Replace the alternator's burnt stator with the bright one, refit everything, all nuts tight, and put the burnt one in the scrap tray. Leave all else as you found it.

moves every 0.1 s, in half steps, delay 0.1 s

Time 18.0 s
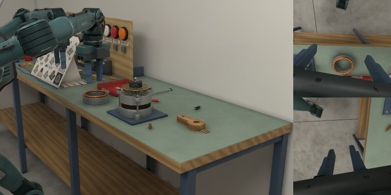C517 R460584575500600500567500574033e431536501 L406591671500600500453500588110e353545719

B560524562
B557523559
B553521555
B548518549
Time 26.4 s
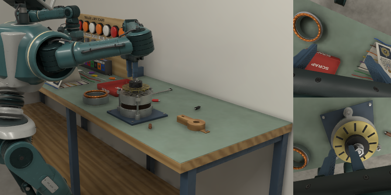C517 R486601654501600500558499419031e496551581 L410591721500600500428500569110e344545752

R498502461
R525502456
R538502478
R539502511
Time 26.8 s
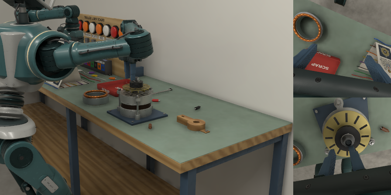C517 R484601647501600500558500419031e496552573 L410591720500600500428500569110e344545752

R532502528
R526500529
R502500535
R474500538e501490538
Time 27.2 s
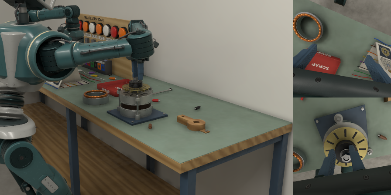C517 R492601650501600499558499418031e496552577 L411591720500600500428500569110e344545752

R465500515
R467500488
R469500471
R472500467
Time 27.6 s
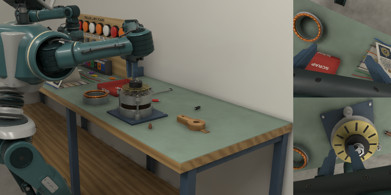C517 R485601654501600500558499418031e496551581 L410591720500600500428500569110e344545752

R499500462
R528500461
R535500485
R530498512
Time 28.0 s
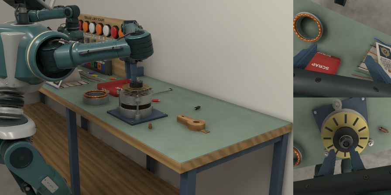C517 R486601646501600500557499418031e496552573 L410591720500600500428500569110e344545752

R519498511
R512496496
R506496490
hold
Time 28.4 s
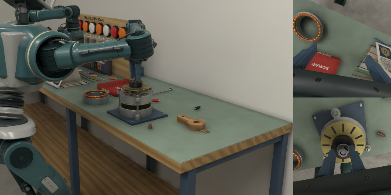C517 R490601647501600500558499418031e496553573 L410591720500600500428500569110e344545752

hold
R500500500500500500469
R500500500
hold
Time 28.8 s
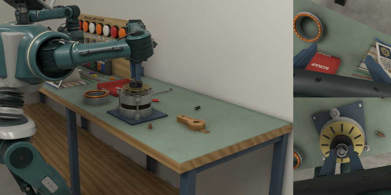C517 R490601647501600500558499418023e496553573 L410591720500600500428500569110e344545752

hold
hold
R500496500
R500494500
R500494500
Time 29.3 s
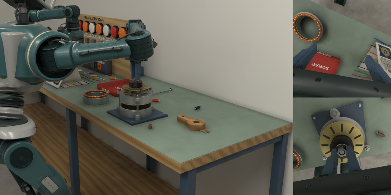C517 R490600647501600500558499418021e496553573 L410591720500600500428500569110e344545752

hold
hold
hold
R500484496500508500500e496486497 L518502487500532500460
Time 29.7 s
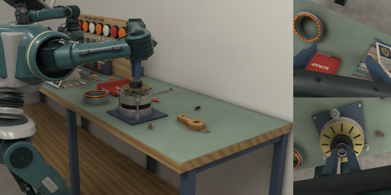C517 R490600647501600500558499418021e496552573 L410591720500600500428500569110e344545752

R501468488500518500500 L539506471500564500460
R502474463500540500500 L562508458501574502460
R501490435500560500500 L576510446501576502461
R501498410500568500500 L583512438500576500500e606490484
